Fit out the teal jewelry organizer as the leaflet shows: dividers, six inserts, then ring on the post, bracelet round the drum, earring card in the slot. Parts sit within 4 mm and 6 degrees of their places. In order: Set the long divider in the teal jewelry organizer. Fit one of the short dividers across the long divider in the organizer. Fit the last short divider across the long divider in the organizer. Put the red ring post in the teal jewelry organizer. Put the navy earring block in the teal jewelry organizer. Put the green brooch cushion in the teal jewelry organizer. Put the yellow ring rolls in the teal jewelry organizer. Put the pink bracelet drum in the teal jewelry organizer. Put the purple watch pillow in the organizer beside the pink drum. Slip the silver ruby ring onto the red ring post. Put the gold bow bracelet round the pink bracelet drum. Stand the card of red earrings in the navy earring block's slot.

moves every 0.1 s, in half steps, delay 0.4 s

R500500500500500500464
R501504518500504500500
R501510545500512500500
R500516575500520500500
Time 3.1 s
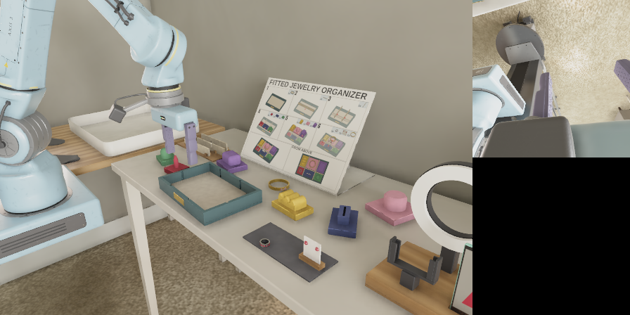C522 R466562416499600501563501422072e406464447

R500522599500528500500
R502526616500532500500
R501528620500532498500
R501528622500532498500
R501528622502534500500
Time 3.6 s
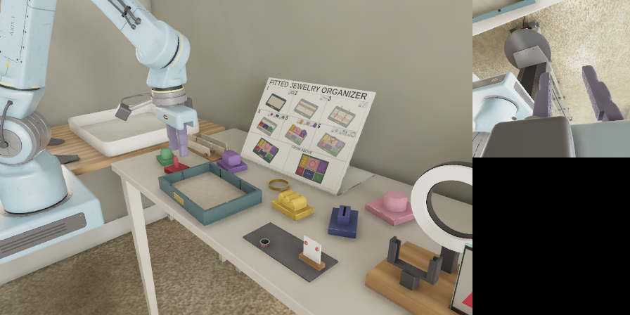C522 R465565428499600501553501415036e405464450

R502528618502534500500
R501528620500534500500
R501526620500532500500
R501528622502532500500
R499528619502532500500
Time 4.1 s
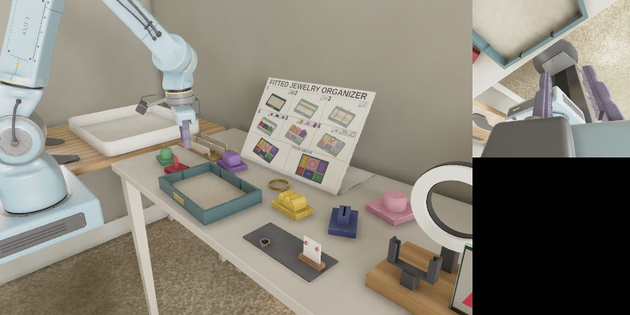C522 R465572461500600501525501403036e406465462

R501528622500534500500
R501528620500534500500
R501528622502534500500
R499528621502532498500
R501528620500532498500
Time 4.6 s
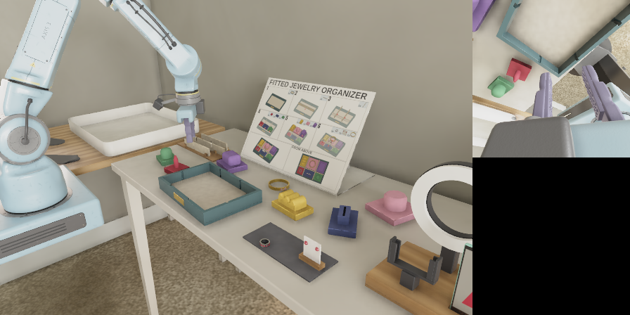C522 R465580494500600500494500400036e408470480

R502526618500532500500
R501526620502532500500e489556581
R499528619502532500500
R500528617500532500500
R502528616500532500500
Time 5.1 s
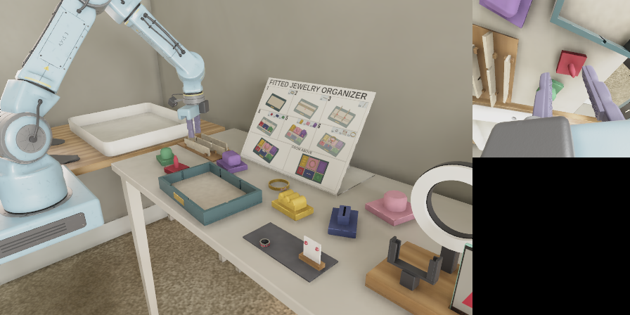C522 R465588527500600500463500407036e408481502

R502528616502532500500
R501532609502530498500
R500538601502528498500
R500540579502522500500
R503540547500512500500
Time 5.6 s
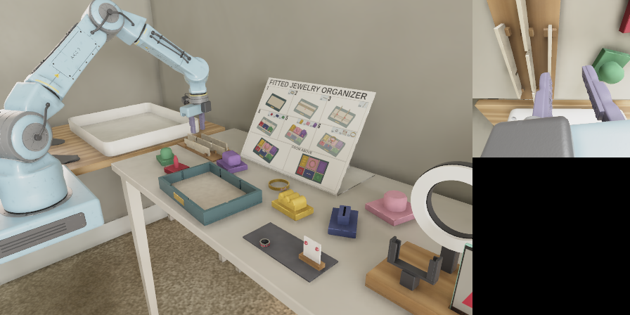C522 R464595560500600499436499423036e405499524

R504528523500506500500
R503514509
hold
hold
R500500498502500500484
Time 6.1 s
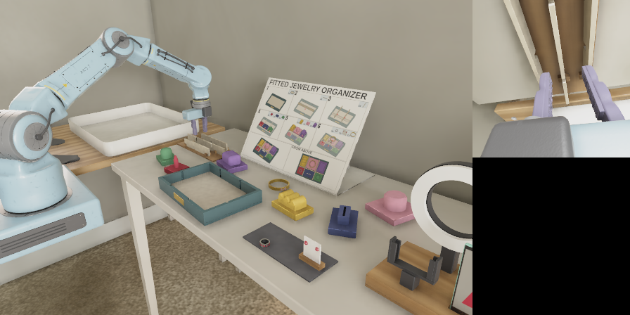C522 R464605581500600499422499438036e405519536

R495510491
R488522484500500498500
R490528486500500498500
R493530493
R497528495
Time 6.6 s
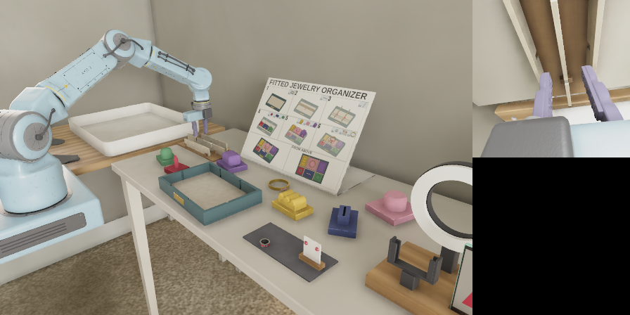C522 R464607581499600500421500438032e406520537

R496522497
hold
R500504500
R500500500500500500480
hold
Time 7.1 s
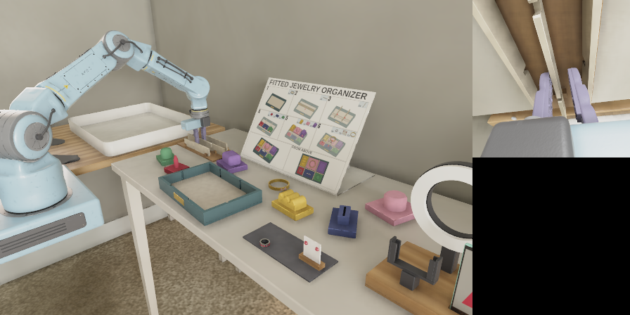C522 R462614579500600500421501438020e405521537

R500500500
hold
hold
hold
hold
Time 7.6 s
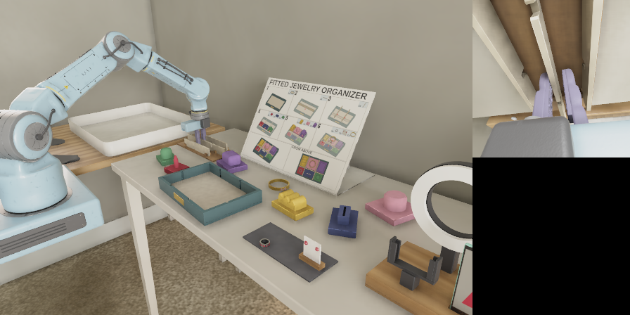C522 R462615579500600500421501438008e405522538

hold
R500474500
R500446498
R500428486
R501430468
R504450434500502500500
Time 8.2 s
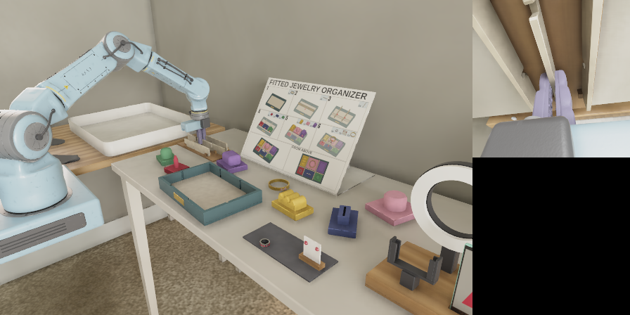C522 R462614579500600500421500438005e405522538

R507476402
R508492388
R506496384500502502500
R507500380
R507500378498502500500
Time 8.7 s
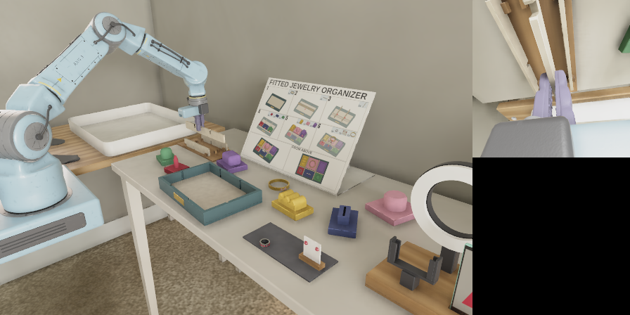C522 R462599568501600501421501439005e402508531

R507500380498502500500
R507500378
R507500380
R507500380500502500500
R507500382
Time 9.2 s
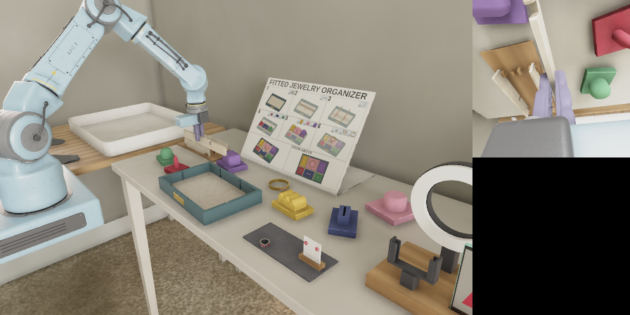C522 R465598535501600501420501440005e406493518

R505500389498502500500
R504502395e526488453
R505504408500502502500e527492458
R506514424
R504520446
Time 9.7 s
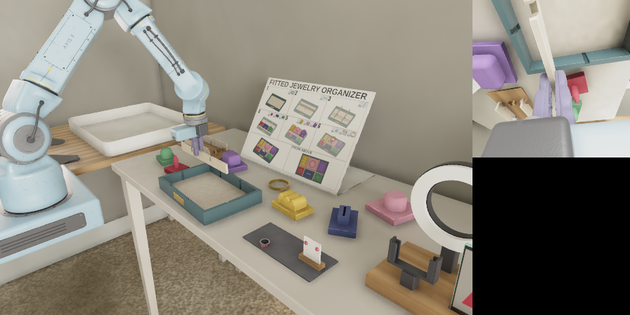C522 R467598502500600501419501441005e415484502

R500522472
R500520490
R500518500
R500514502
R500508500
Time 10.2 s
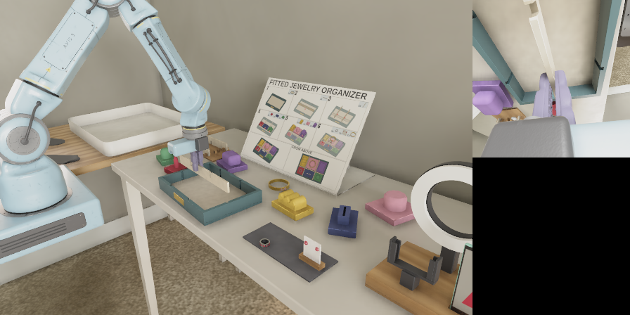C522 R469601482500600501419501442005e423483491

hold
hold
hold
R498500502
R495500503502502502500
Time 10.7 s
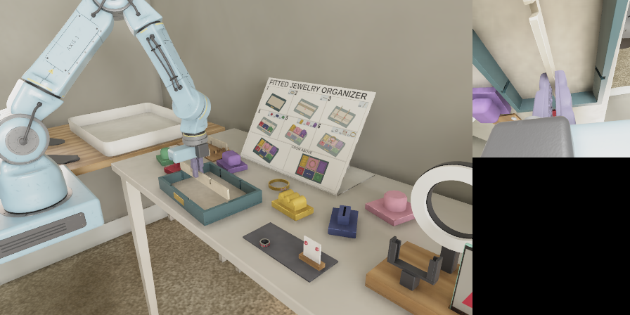C522 R468605482500600501419500442005e426485490

R495502503
R498506500
R498506498
R500506498
R502504498
R503502496
R503502496
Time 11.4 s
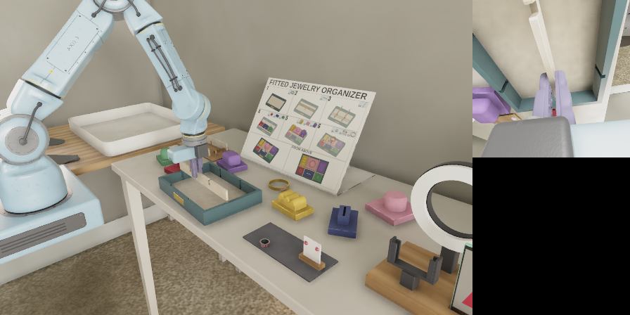C522 R468606482499600502418500442005e426485490

hold
R500504500
hold
R498504500
R500506500498500500500
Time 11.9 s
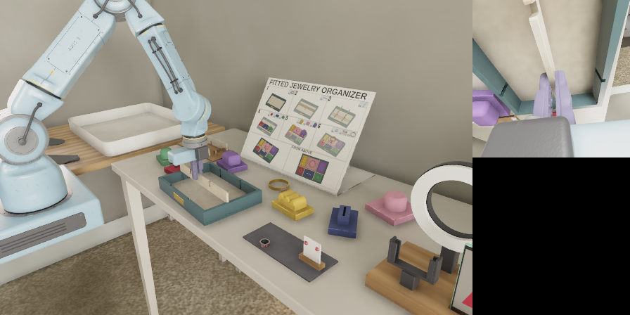C522 R468607481499600502418500442005e428486490

R500508502
R500508502498500498500
R500510502
R498512500
R500512500
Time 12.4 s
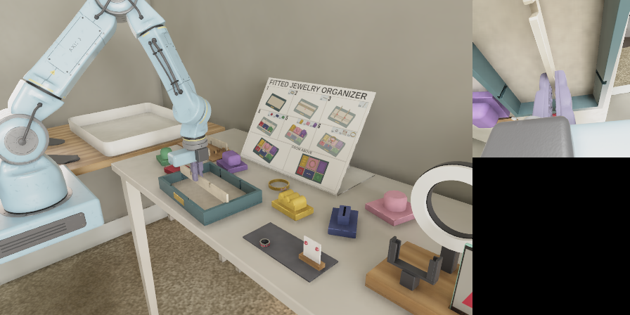C522 R468608481499600501418500442005e428487490

R500510500
R500510500
R500510500
R500512500
R500512500
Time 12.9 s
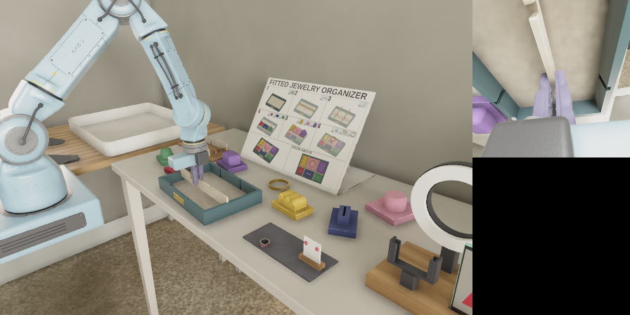C522 R468611482500600500418500442005e430488490

hold
hold
hold
R500502500500500500510
R500502500500500500507
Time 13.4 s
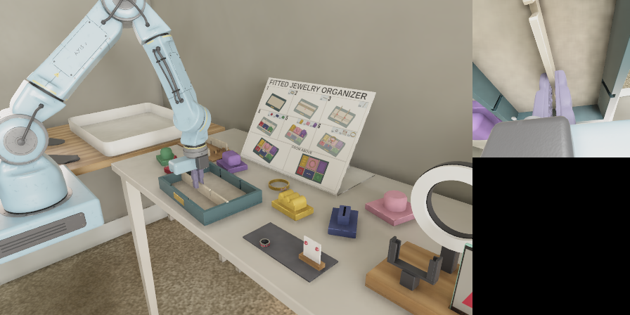C522 R468614482500600500418500442005e432490490

hold
hold
hold
hold
R502498502
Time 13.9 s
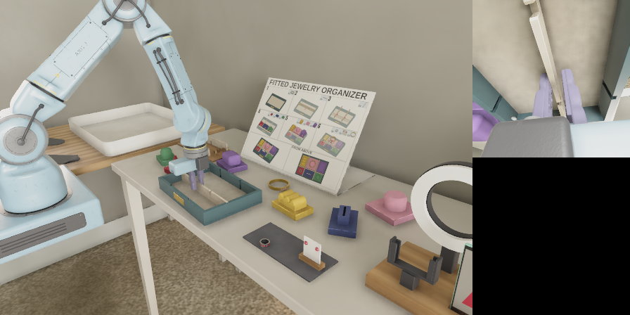C522 R468614482500600501418500442013e432490490

hold
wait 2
R499472504
R498446514
R492446549
R488464587
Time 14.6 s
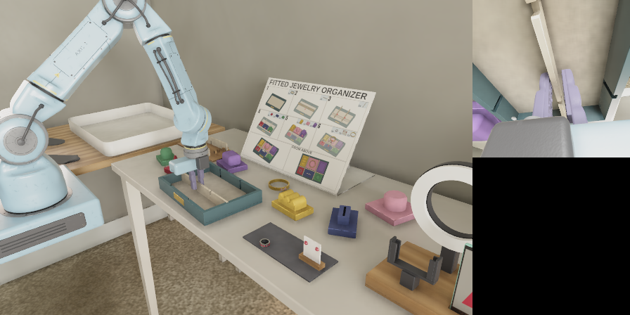C522 R468614482500600500418500442013e432490490

R482482611498498500500
R481492620500498500523
R480496626500498500500
R482500625500498500500
R480502624
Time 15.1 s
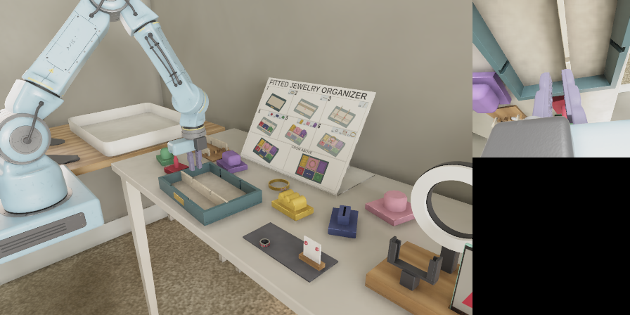C522 R466603495500600500418500442013e421485497

R480500624500498500500
R480500626
R480500628
R482500625502498498500
R483502623
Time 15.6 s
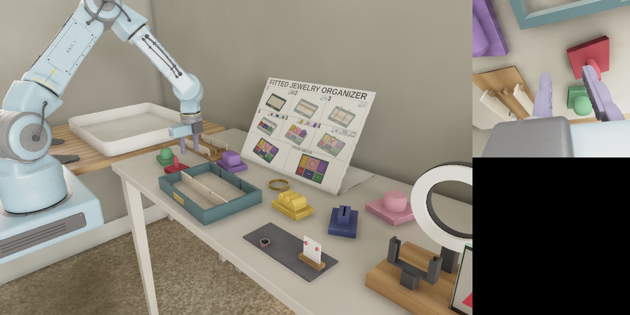C522 R460603529500600500419500441036e407491515

R481504619500498500500
R482508611
R487514585
R494516552502498500500
R498510524
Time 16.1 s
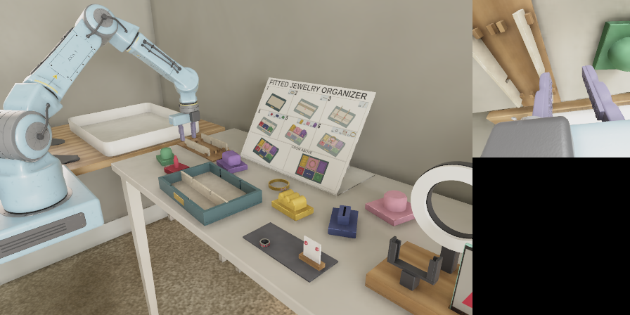C522 R454603563500600500420500440036e398502529

R499504508
hold
hold
R504510485500500500484
R509522471
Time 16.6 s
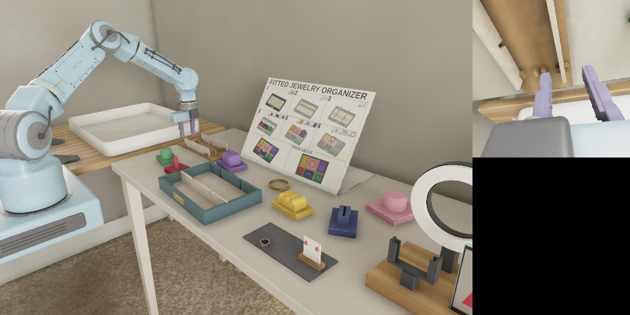C522 R452606580500600499421500439036e396514537

R506530473
R503532484
R499530492
R499524496
R496514497
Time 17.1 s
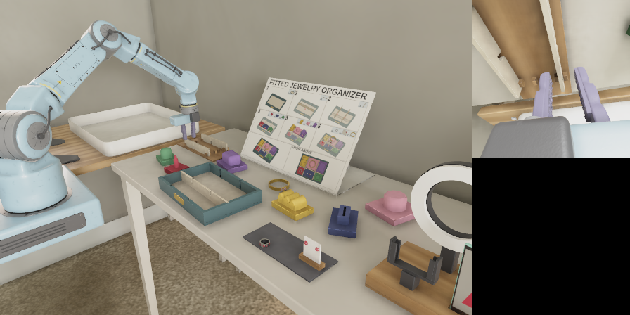C522 R453609576500600500421500439022e397513536

hold
R500500500
R500500500500500498480
hold
hold
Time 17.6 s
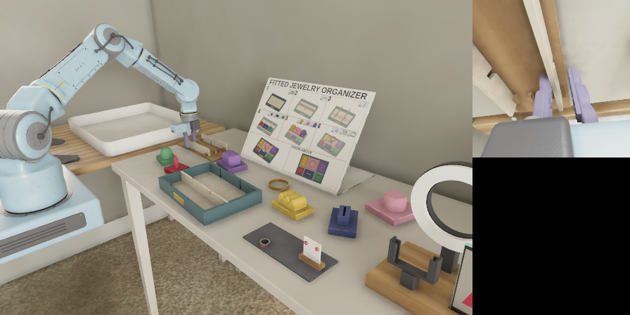C522 R452615574500600500421500439020e398516537

hold
hold
hold
hold
hold
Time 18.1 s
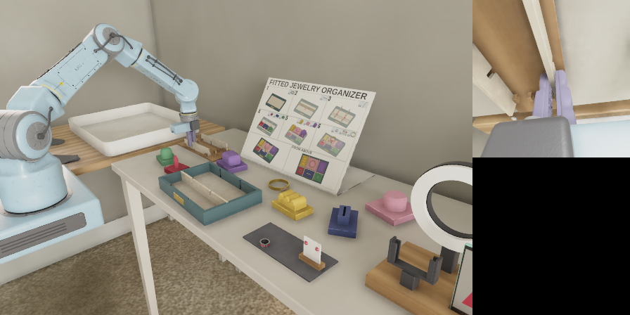C522 R452615574501600500421501439005e397516537

R500472500
R500440500
R500416500
R501412494500496502500
R503432456500478502500
R505460416500460500500
R507480392500448500500
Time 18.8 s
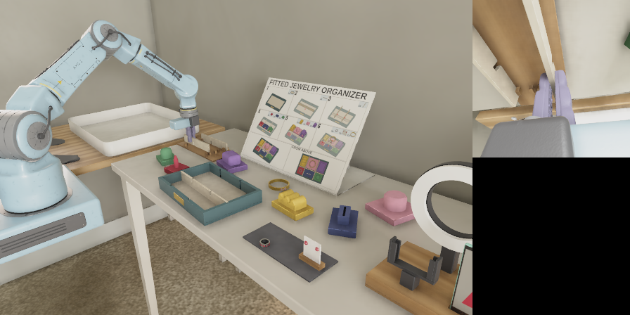C522 R452609574501600500421501439005e396512536

R506492384498442500500
R507498380498440500500
R506498373498438500500
R506500373498438500500
R505500377498440500500
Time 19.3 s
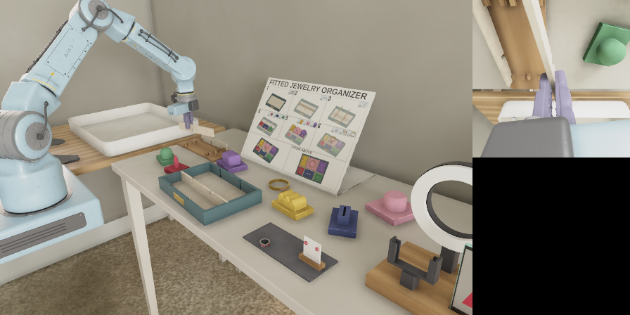C522 R453593559500600501440501420005e398494523

R508500374498438500500
R507500378498440500500
R506502384498442500500
R505504391500446500500
R503510401500452500500
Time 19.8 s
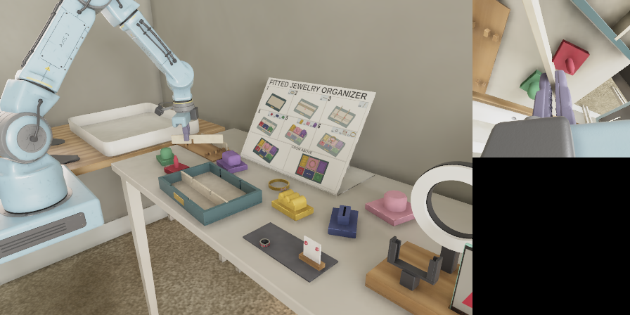C522 R456593525501600500494501400005e407480502

R503518417500460500500
R502530448498474500500
R502542472498486500500
R502538490
R501526496
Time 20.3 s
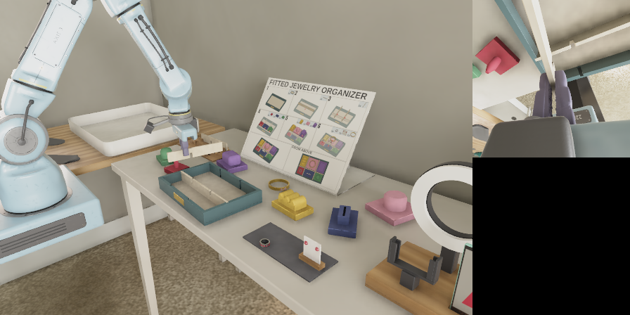C522 R458594494501600501546501411005e416474480

R498518500
R500516502
R500508500
R500502500
hold
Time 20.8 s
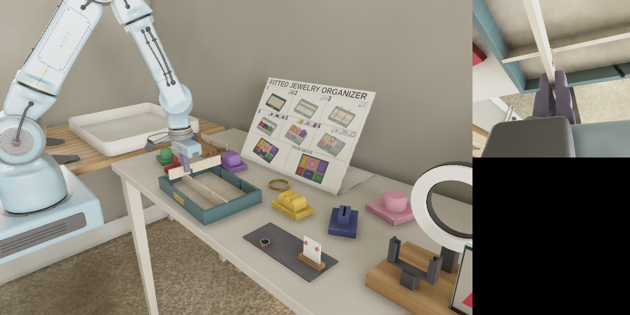C522 R458603486501600501557500418005e425478477

hold
R500500500500498502500
R500502500497498504500
R500504500497500504500
R500504500
R500504498
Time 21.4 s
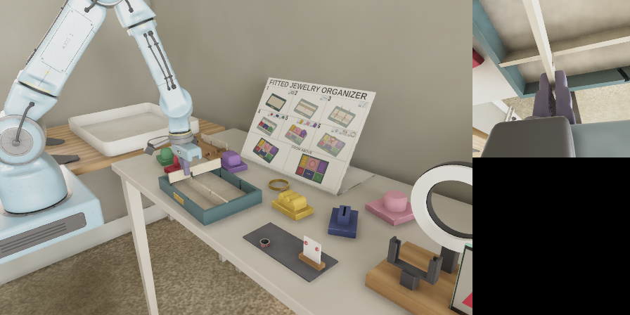C522 R458605486501600501557500418005e426479477

R502504500
R502504502
R504504503
R504502503
R502502502
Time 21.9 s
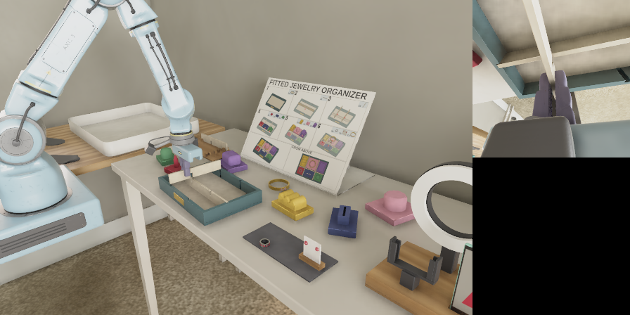C522 R458606486498600499558500418005e427480478

R500504500
R502506498
R500506498502500498500
R500506500
R500508500500500498500
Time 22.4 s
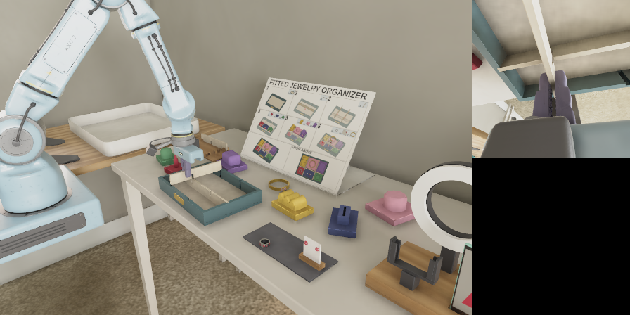C522 R459607487499600499557500418005e428481479

R498510500500500498500
R498510500
R498510500
R498510500
R500512500
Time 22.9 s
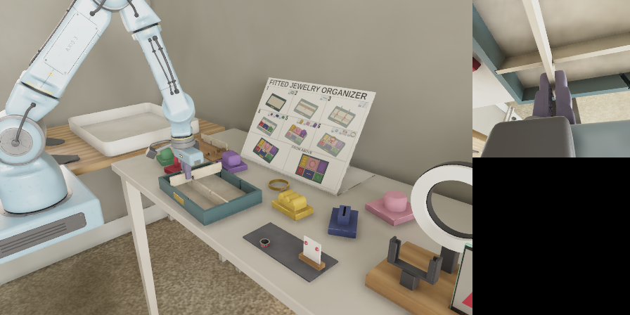C522 R459609486500600500557500418005e429482478

R500512500
R500512500
R500510500
R500510500
R500508500
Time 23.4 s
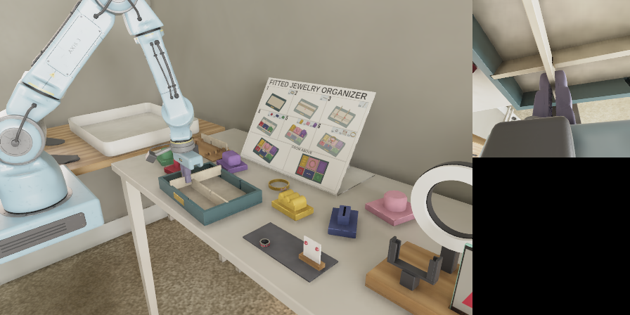C522 R458612486500600500558500418005e431484479

hold
hold
R500500500500500500510
R500500500500500498507
hold
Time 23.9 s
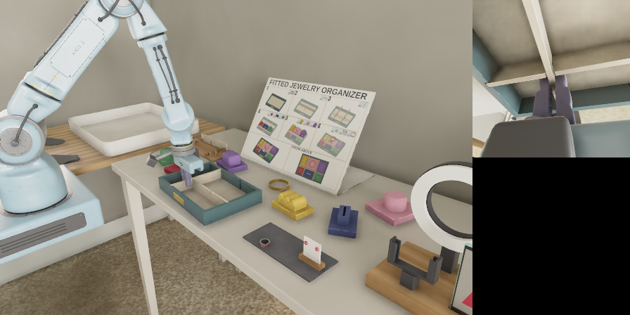C522 R458614486500600500558500418005e434486479

hold
hold
hold
R498498502
hold
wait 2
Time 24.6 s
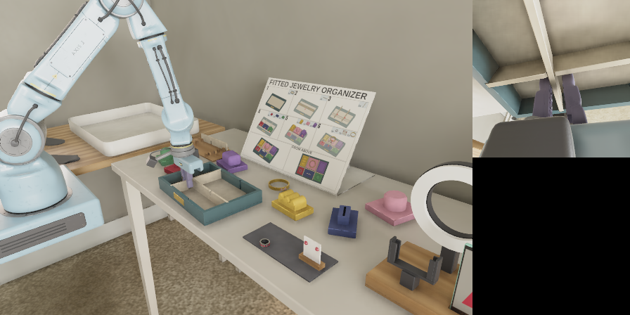C522 R458614486501600501557500418013e433486479

R502474502
R502450511500504500500
R503448543502518500500
R508464580502532502500
R512478603500542502500e456508584
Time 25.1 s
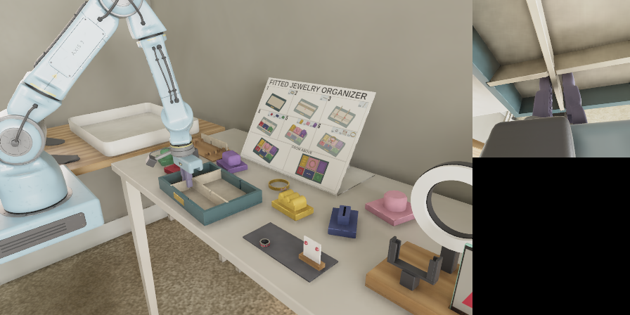C522 R458614487501600501557500418013e433485479

R512490613500546500523
R512498617500548500500
R513500620500550500500
R512500619500550500500
R512500619500548500500
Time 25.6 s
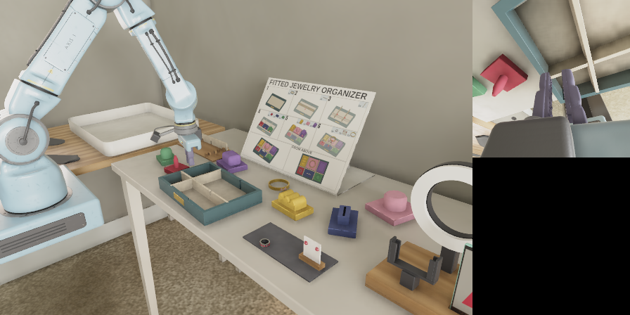C522 R460603505501600501534501406013e421481490

R513502622502548500500
R512502617502548500500
R513500620502550500500
R512500619500550500500
R512502617500548500500
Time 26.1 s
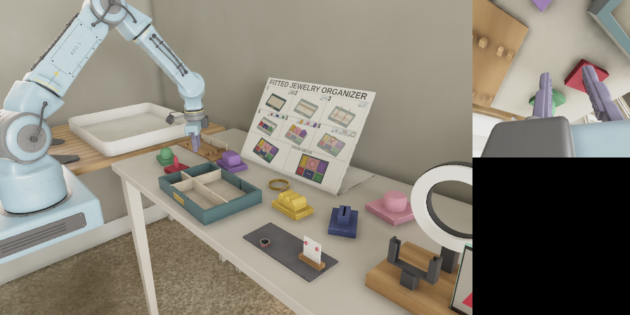C522 R463603538501600500488500401036e411492513

R512502615502548498500
R513504607502546498500
R511508597502540500500
R510514577502532500500
R508516552502522500500
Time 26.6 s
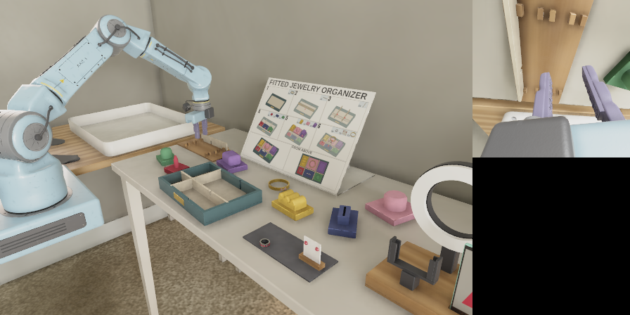C522 R465603571500600499444500417036e406510531

R506512523502510500500
hold
hold
hold
R504510485500500500484
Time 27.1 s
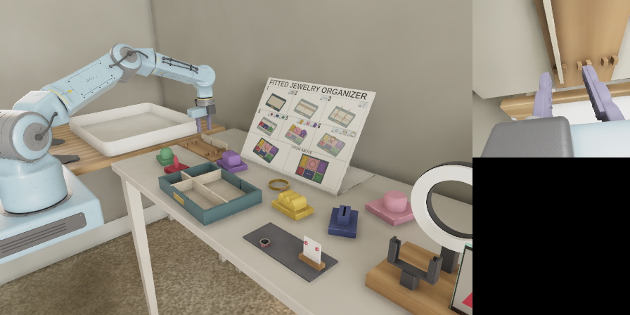C522 R467606592500600500421500438036e409531539

R508520473
R506528475
R502530486
R499530492
R499524496
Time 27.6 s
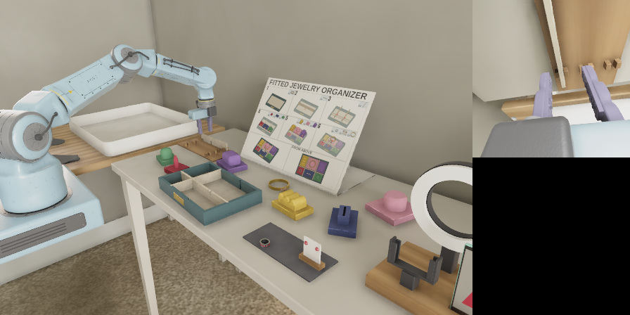C522 R468608590500600500421500438033e409532539

R498514498
hold
hold
R500500500500500500480
hold
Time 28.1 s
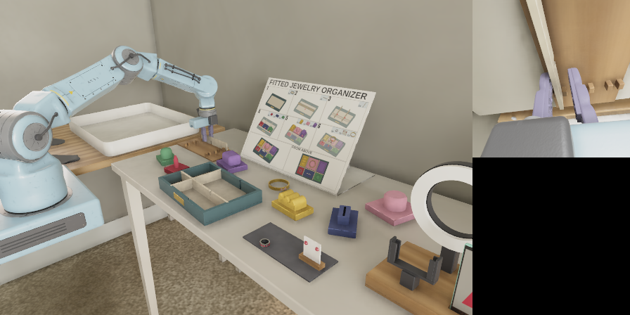C522 R468615587500600500421500438020e409533539

hold
hold
hold
hold
hold
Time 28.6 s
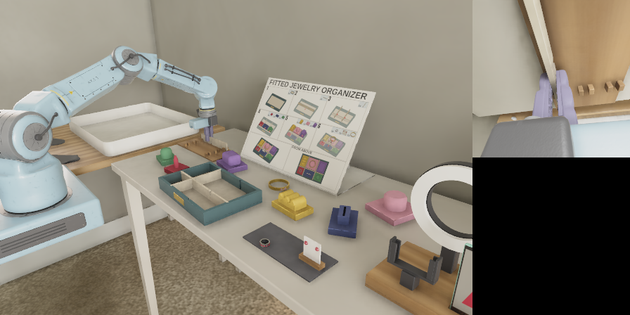C522 R468615587500600500421500438007e409533540

hold
R500474500
R500446498
R500428488500496500500
R501430470500488500500
R502450436500476500500
R503478405498466500500
